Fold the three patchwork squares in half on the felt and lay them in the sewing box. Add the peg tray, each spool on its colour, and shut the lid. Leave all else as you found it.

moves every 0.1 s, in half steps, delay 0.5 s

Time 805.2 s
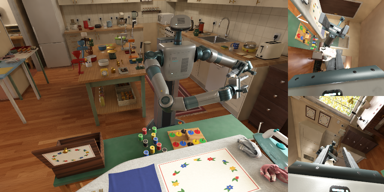C532 R669628484580500559517596476056e535654461 L642623494420499440517404478002e724652610

hold
R498496501499500498500
R498500504494500494500 L496494500505500504500
R495508508489500490503 L497492499511500510500
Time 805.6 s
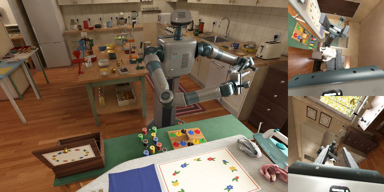C532 R669621484580500559517596476056e535646461 L642616494420499440517404478002e723645610

R495518510479500485500 L499488498521500515500
R492524514471500480500 L501484497529500520500
R494524516465500475500 L502482496534500524500
R492524517464500473500 L502482496536500527500
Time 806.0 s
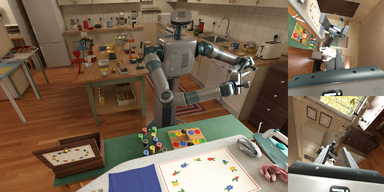C532 R669621484580500559517596476056e535645461 L642616494420499440518404478002e723644610

R492518517465500475500 L502482496535500525500
R489514516468500475500 L501482497532500525500e506486491
R489508516469500477500 L499484498531502523500
R487506517469500477500 L499486498531502523500e504500491
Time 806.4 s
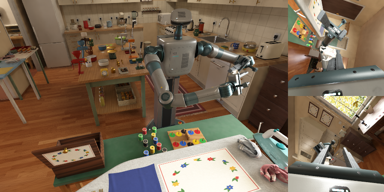C532 R669624485581500559525590465059e535648463 L643615494420500440526409466002e725640610

R489504516470502479500 L501484497531502523500e504496488
R488502519470502479500 L501484497530500521500e501502487
R488500519470500479500 L501484497530500521500e501502487
R487498520469500477500 L501484497530500521500e502496489
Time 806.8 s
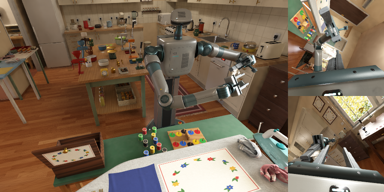C532 R668627488581500559538577449059e534654465 L643612493420500440538422450002e727634610

R487496520469500477500 L501484497530500521500e504494491
R488496522469500477500 L501484497530500521500e502496489
R486494523470500479500 L501484497531500523500
R486494523470500479500 L501484497531500523500e502492489
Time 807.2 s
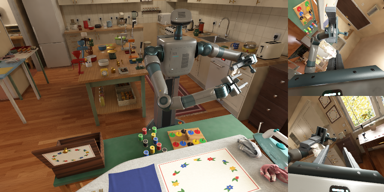C532 R666628490581500558546562436059e533657467 L644610492419500441546437437002e728633608

R483492522469500477500 L501484497532500525500e501494487
R484490524465500475500 L501482497533502526500e501502487
R483486525464500473500 L501482497536502527500e501506487
R484484527464500473500 L501482497535502525500e501502483
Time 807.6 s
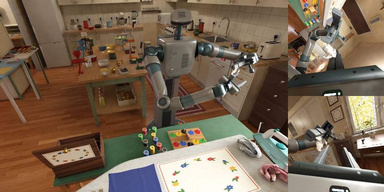C532 R665628493581500558553544427059e532660468 L644608491419500441553455428002e728632607

R486484523469500477500 L501484497530500521500e500500486
R487486517476500484500 L499488498522500517500e501502490
R491490513485500491500 L499492498514500510500e500504493
Le500504496
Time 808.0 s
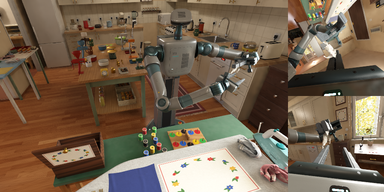C532 R663627497581500558557522421059e531662470 L645605490419500441557477421002e729631606

L498496501504500502500
R497498502
hold
hold
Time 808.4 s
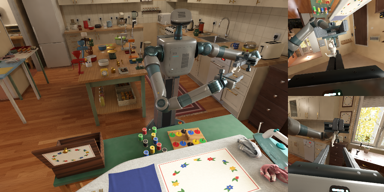C532 R661625500581500558558502419059e530664470 L645603490419500442558497419002e729631604

hold
L497498502
R496498500 L494498502
hold
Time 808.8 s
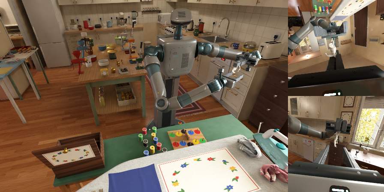C532 R661625500581500558558499419059e530663470 L645603489419500442558500419002e729631604

hold
hold
hold
R499492503500500500497
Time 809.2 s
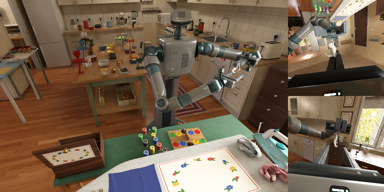C532 R661625500581500558558500419059e530663470 L645603489419500442558500419002e729630604

R500486504500500500486
R500476507
R502468511499500498490
R503464512
R503464512500500500495
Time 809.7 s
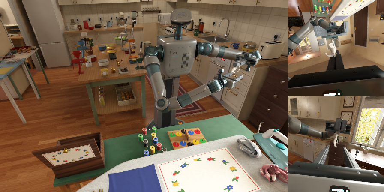C532 R660625500581500558558500419059e530663470 L645603489419500442558500419002e729630603

R502468511
R501474509
hold
R498490504
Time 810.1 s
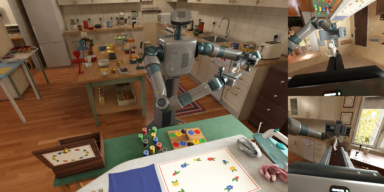C532 R661622501581500558558499419035e531662469 L645603489419500442558500419002e729630603

hold
hold
hold
R498498501501500497488
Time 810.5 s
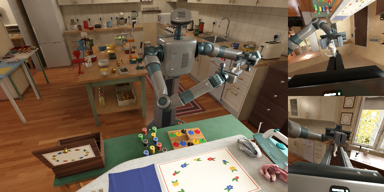C532 R662617502581500558558500419030e532658468 L645603489419500442558500419002e729630603

hold
hold
R497498502500500500500
hold
R497498502500500500492
